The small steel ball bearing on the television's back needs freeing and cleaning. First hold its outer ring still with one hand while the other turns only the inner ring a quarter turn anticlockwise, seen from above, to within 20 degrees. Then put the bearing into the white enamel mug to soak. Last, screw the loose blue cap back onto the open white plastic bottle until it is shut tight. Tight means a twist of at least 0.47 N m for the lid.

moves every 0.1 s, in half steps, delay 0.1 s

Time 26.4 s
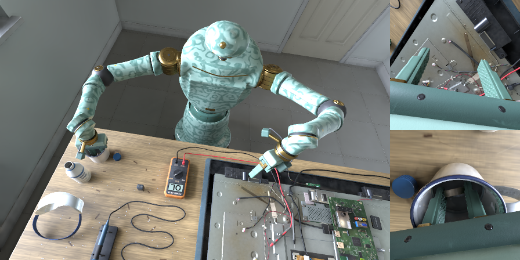C559 R409713338501599489401500486029e409670415 L573670307471594482586534538075e643642359

R500498500500500500510 L473494508504496507505
R500494500500500500505 L446488516511490515509
R500476500 L423484522517486522500
R498452501 L413482525518484526504
R498434501 L417482523518486524500
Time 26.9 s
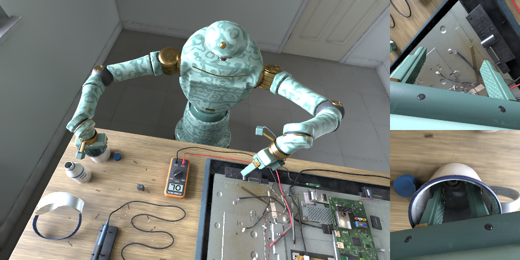C559 R409709338501599489401500486034e409668415 L560668310462592488578539548088e637640356

R500422500 L425484521519486521505
R499414498501502502500 L429488520520486523500
R497412497499506502505 L429490520520486523505
R498408494497512503500 L427490520522488523500
R495410491495518504504 L427490520524488522504
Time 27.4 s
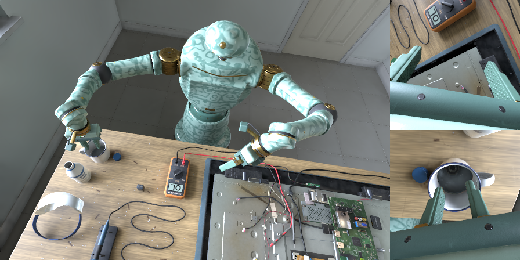C559 R409688338501599488401499489039e410659411 L540665315445583498562543565098e629641352

R491418486492520502500e510450484 L429492520526488523500
R490430482492520502505e511450488 L431496519526488523505
R489440476491520505500e514460483 L434496518525488521500
R486448469491522505506e518466476 L436498517527488521500
R484458461489524504500e519476473 L438500517529490520500
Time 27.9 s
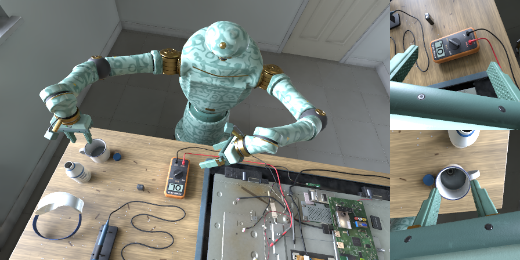C559 R406669333496598482400497508054e414647406 L522663320430570509546536581107e621646348

R481468458486526502500e518484469 L441504514531490520500
R478480450484528503500e518492469 L443504513531490520500
R478490448484530503500e519496467 L446506515531492520500
R479500452484530503500 L452508513531494520500
R481504460485526500500 L455508512531494518500
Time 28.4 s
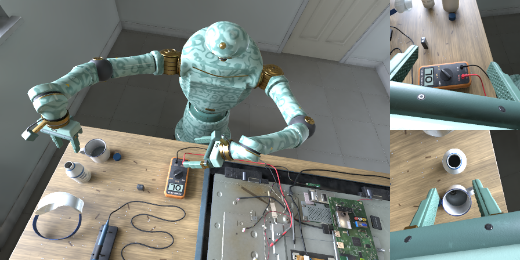C559 R401664320489596473406499533054e419645398 L506665324418553521534517592107e613654345

R489504476490516501500 L473506508520496511500
L490502503
hold
hold
hold
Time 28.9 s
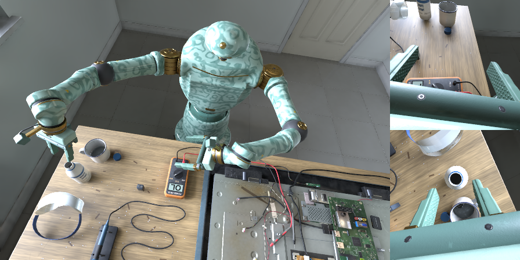C559 R399664316486594469409500542054e420646396 L502666325414545525531508595107e611658345

hold
hold
L501498504
hold
hold
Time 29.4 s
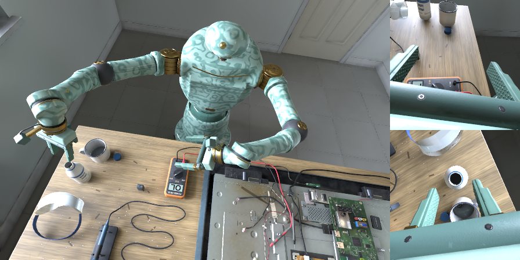C559 R399665316486594469409500542054e420646396 L502666325414545525531508595107e611658345

hold
hold
hold
hold
hold
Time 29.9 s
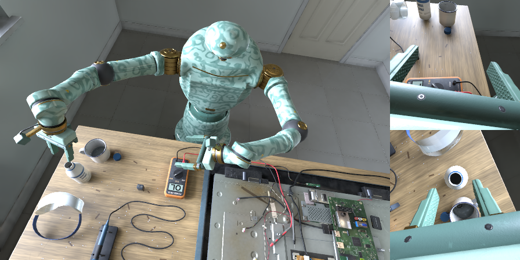C559 R399665316486594469409500542054e420646396 L502666325414545525531508595107e611658345

hold
hold
hold
hold
hold
